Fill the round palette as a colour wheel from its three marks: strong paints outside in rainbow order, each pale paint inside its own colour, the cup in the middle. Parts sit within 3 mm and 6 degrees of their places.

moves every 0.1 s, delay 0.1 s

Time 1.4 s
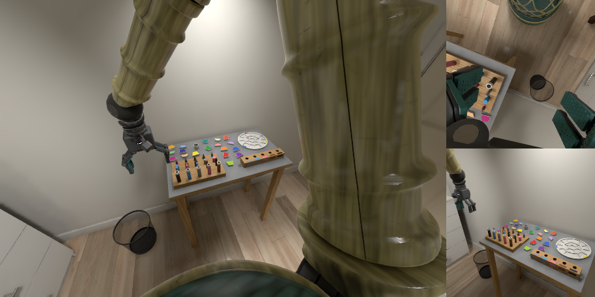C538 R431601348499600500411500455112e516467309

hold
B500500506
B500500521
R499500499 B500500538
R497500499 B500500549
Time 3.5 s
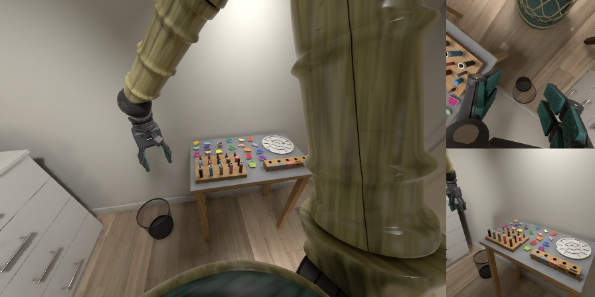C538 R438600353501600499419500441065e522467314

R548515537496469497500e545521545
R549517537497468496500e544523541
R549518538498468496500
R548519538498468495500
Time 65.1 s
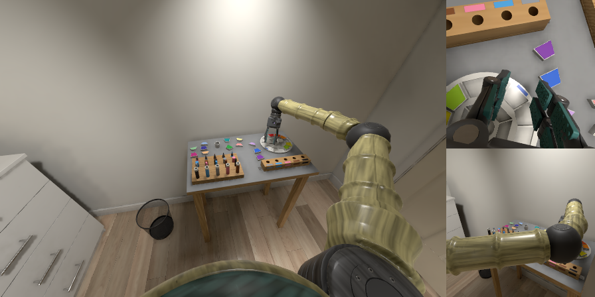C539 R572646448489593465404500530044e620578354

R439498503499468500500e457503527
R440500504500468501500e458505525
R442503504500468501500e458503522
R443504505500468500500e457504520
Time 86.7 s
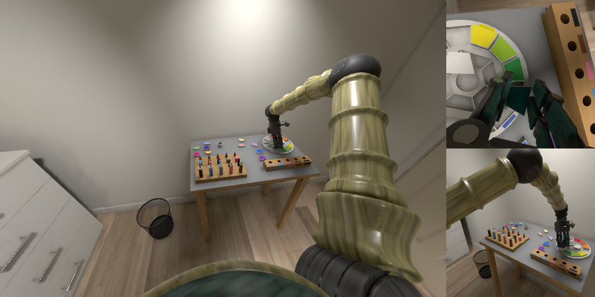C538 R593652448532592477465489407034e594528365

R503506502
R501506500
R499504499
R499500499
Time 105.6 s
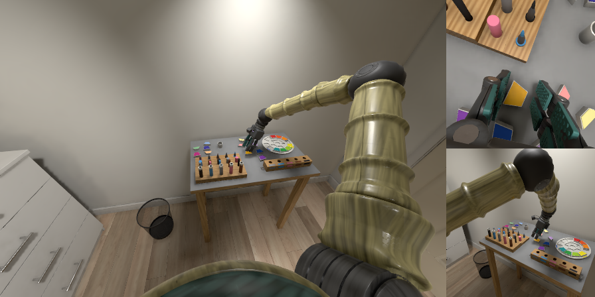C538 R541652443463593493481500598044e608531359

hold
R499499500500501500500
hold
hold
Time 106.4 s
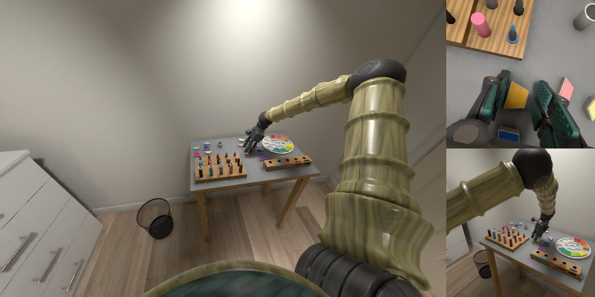C538 R540657443462593497491500600044e607530360

R499506499
R499501499500500500482
hold
hold
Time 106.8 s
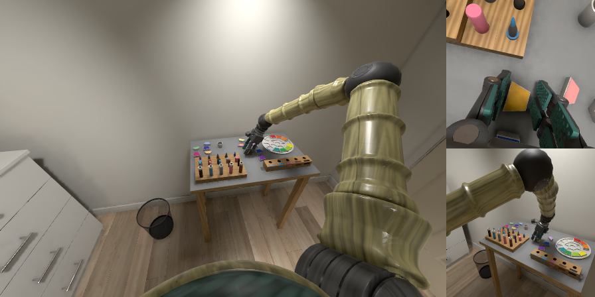C538 R540659443462593496491500600036e606532361

R500500500
R499499500
R499493500e503498497
R502485500500499500490e506496495
R516479504500491500500e511500494
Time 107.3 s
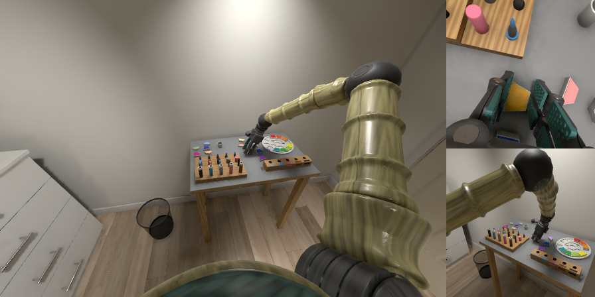C538 R540658443462593496492500600034e607532360

R531478509499481500500e514509496
R545482514498473500500e513519501
R553487517498467499500e505522506
R557491518498465499500e497524511
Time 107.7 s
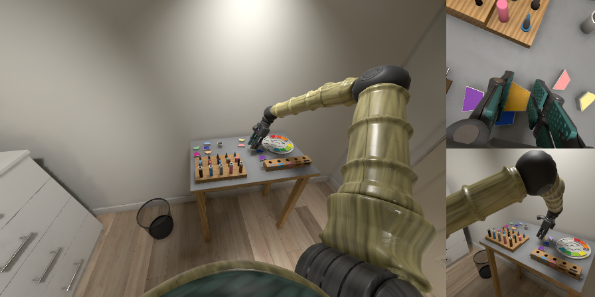C538 R552650447465593487467501594034e612535359

R557493518498465498500e490523514
R558494518498465498500
R558496518499465497500
R558498518499464497500
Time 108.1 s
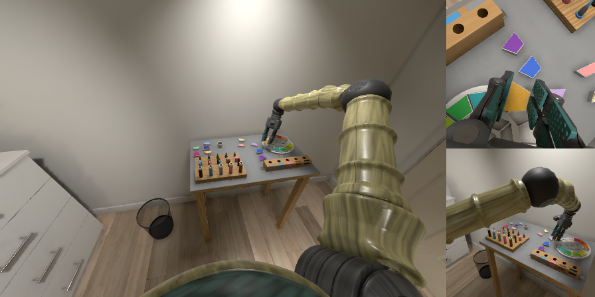C539 R577647455478592469425504566034e609545364

R558500518499464497500
R556502518500465497500
R554505517500467497500
R546508514500472497500
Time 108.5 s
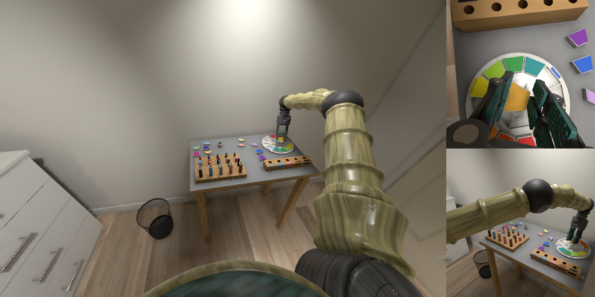C539 R603647463499592461402507520034e600555371

R537510512501478497500e494523506
R523510508501486498500
R512509503501492499500
R504505500
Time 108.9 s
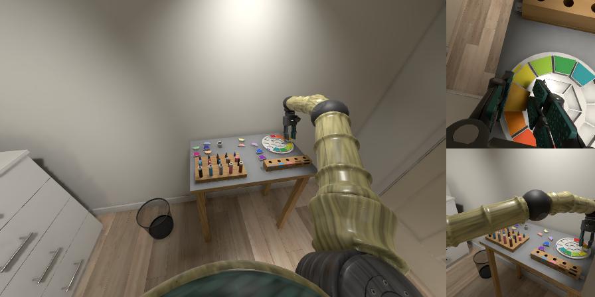C539 R619650468514592463401510488034e597564374

R500501499
hold
hold
hold
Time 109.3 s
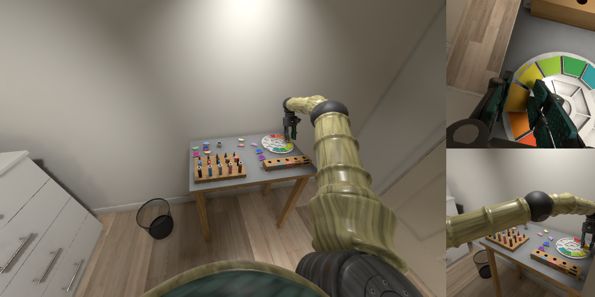C539 R619653468515592464402510485034e595564373

hold
R498497497
R497497496
hold
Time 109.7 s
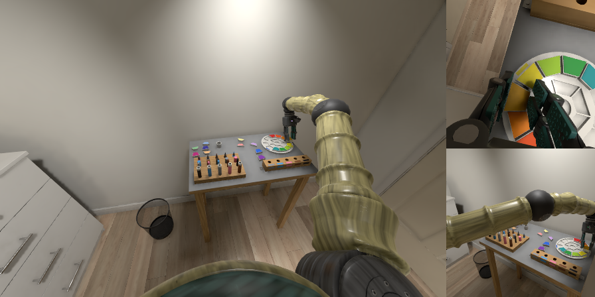C539 R618652468515592465402510485034e595562372

hold
R498499498
hold
R500501499
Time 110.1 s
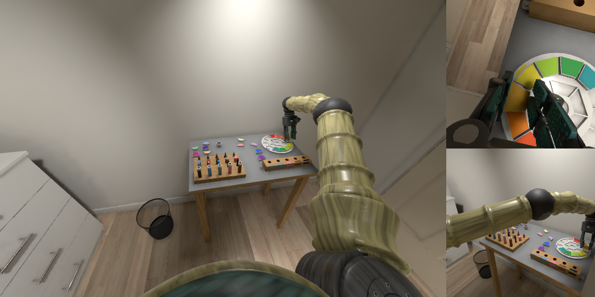C539 R617652467515592465402510485034e596561372

R500507500
R500512500
R501512500
R501509499
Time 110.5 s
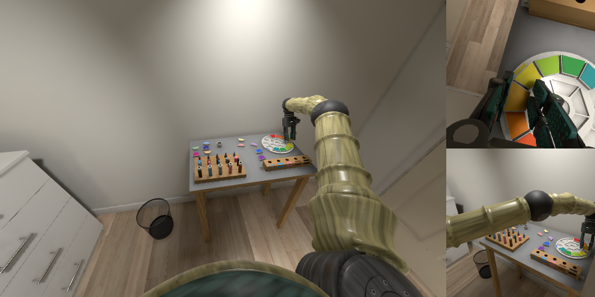C539 R618654468515592464402510485034e596564374

R499505499
R497502499500499501500
R499502499499499505500
R501503499499500509500
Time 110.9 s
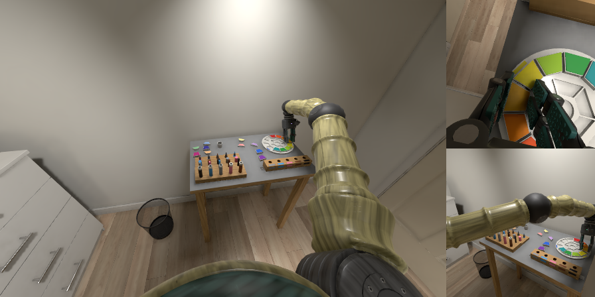C539 R619656469515592465402510484034e596567375

R501503499499500507500
R500502499499500504500
hold
hold
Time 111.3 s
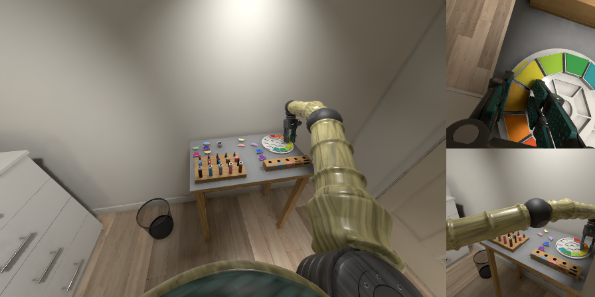C539 R620658469506593463401500485034e595572375

R498501499500500500510
R498501499500500500506
hold
hold
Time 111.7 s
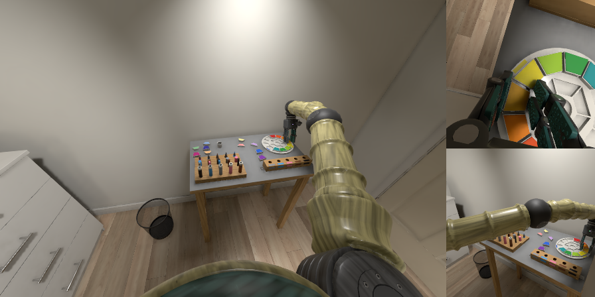C539 R619658469506593463401500485040e595572375

R500497498
R500492499
R498486498500498500500
R489481494500490500500e512477493
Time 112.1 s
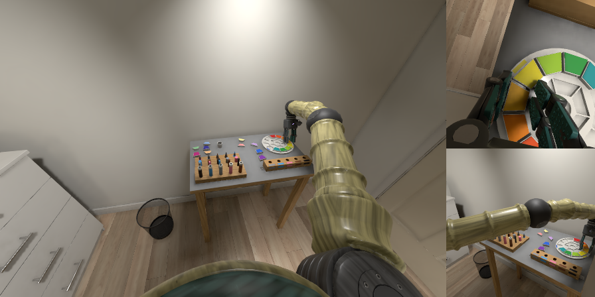C539 R620657469506593463401500485040e596572375

R478477489500481500504
R467479485500473500500
R460484482500467500500
R455488481500464500500e510468487
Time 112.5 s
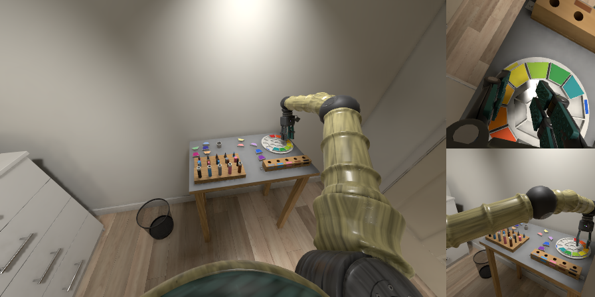C539 R610650465515593466409500459044e599556369

R453490480500462500500e509476489
R453494480499462500500e505481491
R454497481499462500500e504484492
R455500483499462500500e505489493
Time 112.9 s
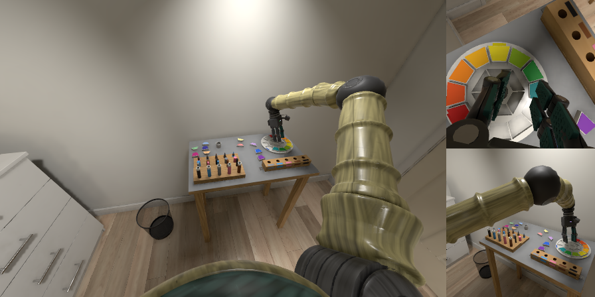C539 R590646456531593480445500417044e602541363

R456502483499462501500e506492493
R459506484499464501500e505494494
R463509486500466501500e504495496
R470512490500471501500e503497497
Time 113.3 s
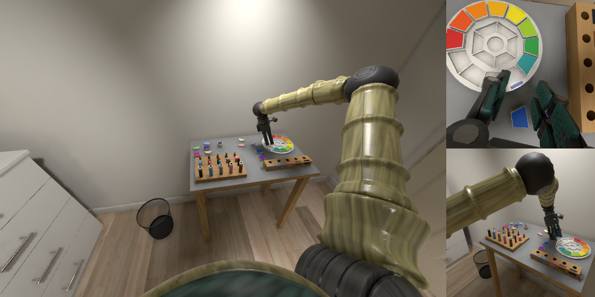C538 R574645451539592500499500400044e608534362

R477513492499477501500
R483511493499486501500
R489508495500493501500
hold
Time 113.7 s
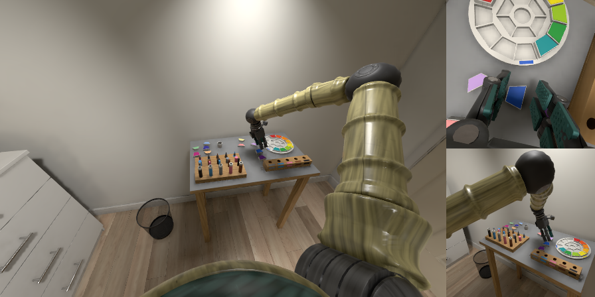C539 R562650447536593513534500406044e606533361

R500501500
hold
R500500500500500500500
hold
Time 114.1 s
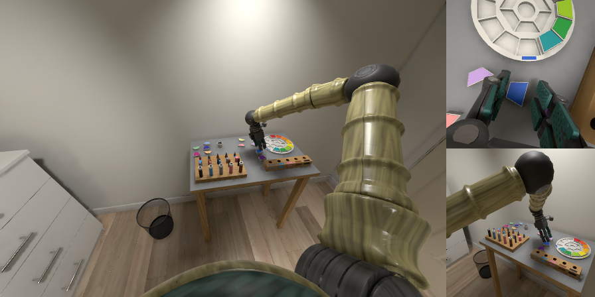C538 R561652446535593513536500407044e607534361

hold
R500500500
R501500501
R501500501
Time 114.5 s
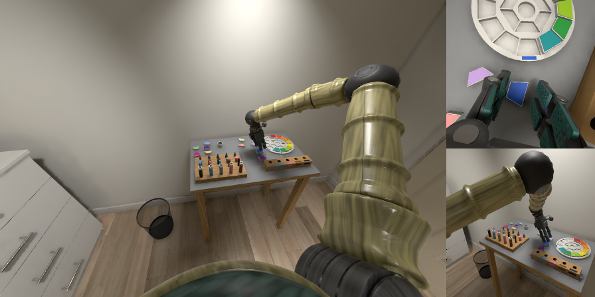C538 R561652447535593513536500407044e607534361

hold
hold
R500501500
R502508501
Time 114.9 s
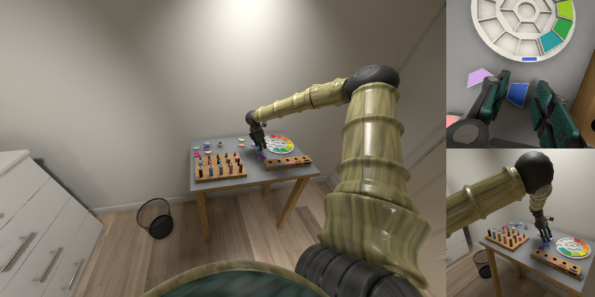C538 R562652447535593513536500407044e607534361

R503515501500501500500
R503516501
R501513500e500509504
R499507499e501506502
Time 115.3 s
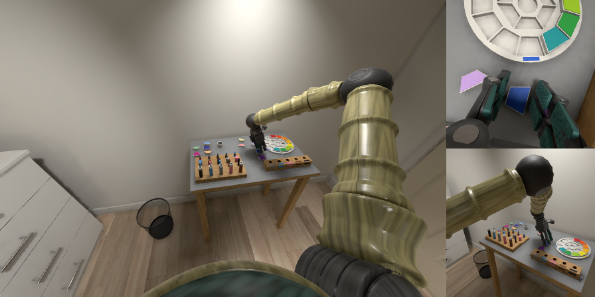C538 R563658448535593513535500406044e606536363

R499502499500500500482
hold
hold
hold
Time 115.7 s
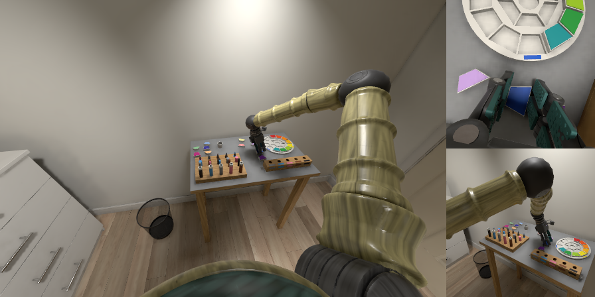C538 R563659448535593513535500406034e606538364

R500498500
R500492500
R502485500500503500500
R510481501499516499500
R518480504498530499500e495500503
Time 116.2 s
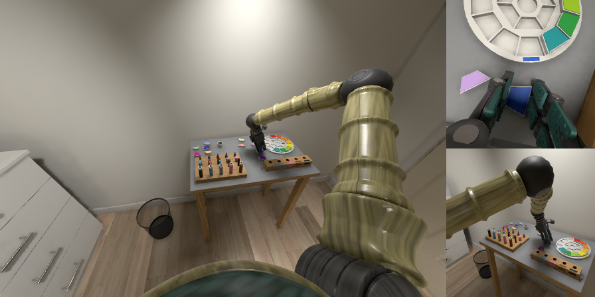C538 R563656448535593512533500406034e606536363

R524483508497540499500e494507506
R528487508496545500500e493511508
R528491508496546501500e493514509
R526494508497544501500e496516508
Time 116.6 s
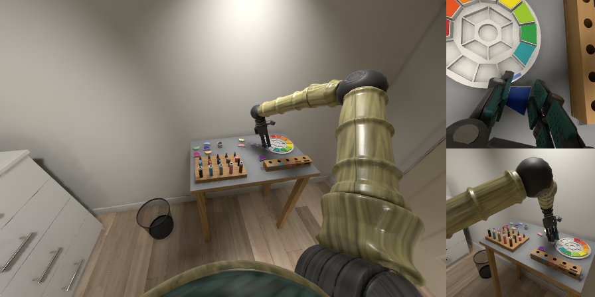C538 R574650450535593488478495403034e604538365

R523500507497539501500e498518507
R518505505498530501500e500517506
R512509503499519500500e501515504
R506509501500510500500
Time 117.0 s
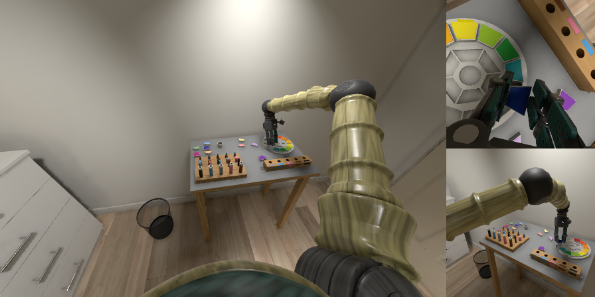C538 R584650453519592467428490431034e603546368

R501506499
hold
hold
R499498499500500500500
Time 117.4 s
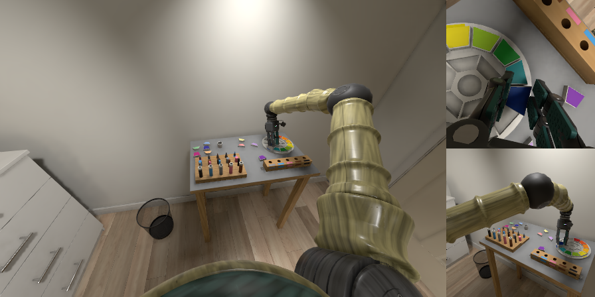C539 R585652454516592465423490438034e603548368

R500500500
R499504500
R497508500
R496508499
